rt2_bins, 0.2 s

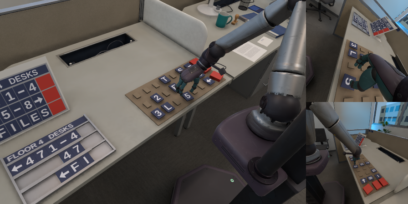R 423 63 66, 0 1 -100, 12 99 1, 47, tips 15 15 124, 24 78 125, 7 78 125, -10 40 66, -21 39 59. Base. Camera -141 657 794, 56 -41 -72, -49 -86 10

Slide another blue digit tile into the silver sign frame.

0 129 123 123 128 128 127 130 128 128 128 128 128 128 128 128 128 128 128 128 128 128 128 128 128 128
